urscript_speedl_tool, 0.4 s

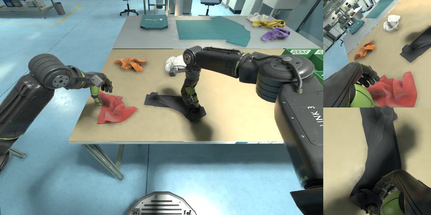R 152 484 420, 40 67 -63, -36 75 56, 26, tips 15 27 124, 21 67 125, 4 68 125, -12 68 122, -28 70 109. L -227 386 383, 0 100 4, -22 4 -97, 54, tips 15 -12 124, 21 -81 125, 4 -81 125, -13 -82 122, -28 -84 109. Base. Head 0 50. Camera 1334, 0 77 64, 100 0 0

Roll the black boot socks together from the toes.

speedl(in_tool([-0.003, -0.009, -0.057, -0.07, 0.00, 0.01]), a=5) # right
rq_move(177) # right
set_thumb([-0.001, -0.004, 0.000]) # right
set_index([0.000, 0.005, 0.000]) # right
set_middle([0.000, 0.005, 0.000]) # right
set_ring([0.000, 0.005, 0.000]) # right
set_little([0.000, 0.005, 0.000]) # right
speedl(in_tool([-0.001, 0.000, 0.000, 0.00, 0.00, 0.00]), a=5) # left
rq_move(109) # left
set_thumb([0.000, 0.000, 0.000]) # left
set_index([0.000, 0.000, 0.000]) # left
set_middle([0.000, 0.000, 0.000]) # left
set_ring([0.000, 0.000, 0.000]) # left
set_little([0.000, 0.000, 0.000]) # left
set_base([0.000, 0.000, 0.000])
set_head([0.00, 0.00])
